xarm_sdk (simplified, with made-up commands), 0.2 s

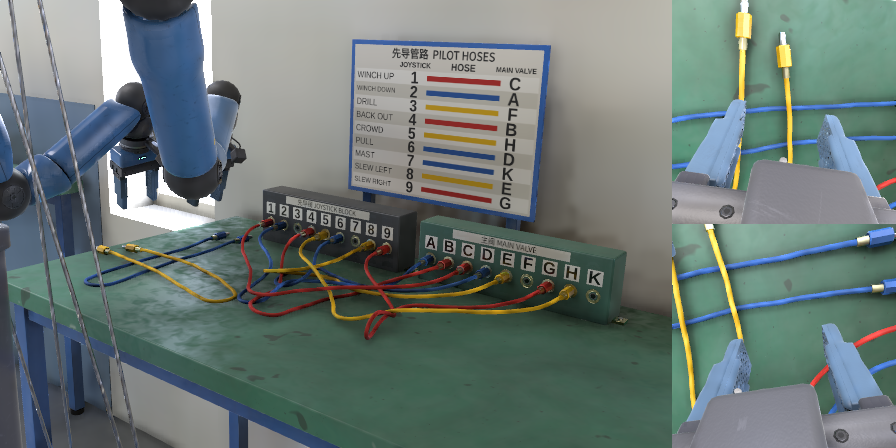R 567 29 140, 6 25 -97, 98 -22 0, 60. L 489 150 140, 24 21 -95, 90 -41 14, 60. Base. Camera -793 -848 495, 89 37 -25, 39 -92 2
right.set_servo_cartesian([566.5, 28.8, 139.9, 180.0, -14.6, 77.3])
right.set_gripper_position(545)
left.set_servo_cartesian([489.3, 150.4, 140.3, 171.8, -16.8, 68.0])
left.set_gripper_position(545)
base.move(0.0, 0.0, 0.0)

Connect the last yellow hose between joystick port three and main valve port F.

right.set_servo_cartesian([565.8, 27.0, 140.3, 179.9, -14.7, 77.3])
left.set_servo_cartesian([488.6, 148.7, 141.0, 171.8, -16.9, 68.0])
base.move(1.0, 6.9, 4.0)
